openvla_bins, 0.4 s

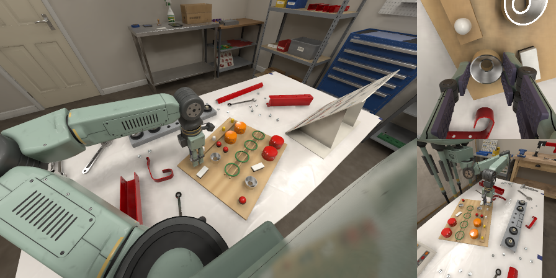R -55 70 558, 0 68 74, 53 63 -57, 41. Base. Head -29 48. Camera 505, 0 -67 -74

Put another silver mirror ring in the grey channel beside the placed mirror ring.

126 113 114 128 128 128 68 128 128 128 128 128
